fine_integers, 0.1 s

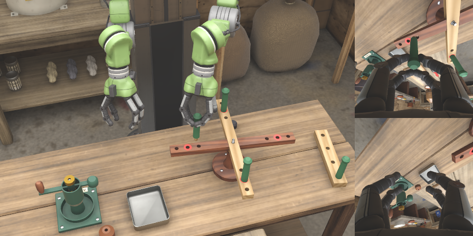R 424 -261 1001, 34 -6 -94, 58 80 16, 55, tips 19 -35 146, 18 36 147, -18 35 146, -18 -35 147. L 523 -58 1045, 30 -20 -93, 54 84 0, 13, tips 18 14 146, 18 -15 146, -18 -6 143, -18 6 143. Base. Camera 1383 -349 2003, -67 18 -72, 26 97 0
42355,-26073,100148,8950,26492,796,5524,1871,-3536,14636,1842,3588,14689,-1842,3530,14625,-1842,-3516,14661,52253,-5843,104484,7815,26736,-1496,1314,1837,1413,14609,1842,-1500,14582,-1842,-551,14254,-1842,551,14255,0,0,0

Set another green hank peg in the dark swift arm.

42340,-26081,100151,8950,26493,794,5503,1871,-3561,14635,1842,3579,14695,-1842,3588,14618,-1842,-3579,14656,52376,-6418,104368,7818,26700,-1429,46,1839,-218,13917,1842,701,13594,-1842,686,13651,-1842,-686,13652,-3,4,2
